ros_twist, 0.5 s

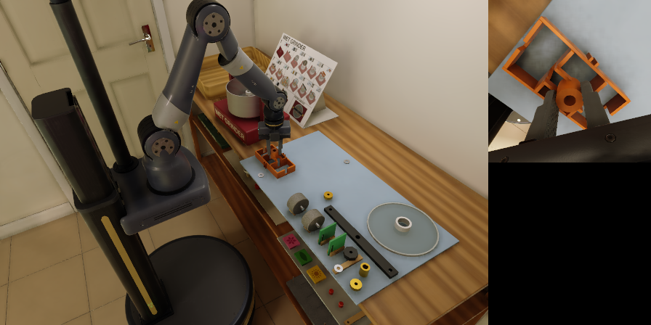R 447 -29 68, 0 0 -100, 88 -47 0, 29. Base. Camera -44 -858 841, 31 70 -65, 89 -46 -7

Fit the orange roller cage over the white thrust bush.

twist: {linear: {x: -0.002, y: 0.022, z: 0.077}, angular: {x: 0.00, y: 0.00, z: 0.00}}
gripper: {position: 0.000}
cmd_vel: {linear: {x: 0.000, y: 0.000}, angular: {z: 0.000}}
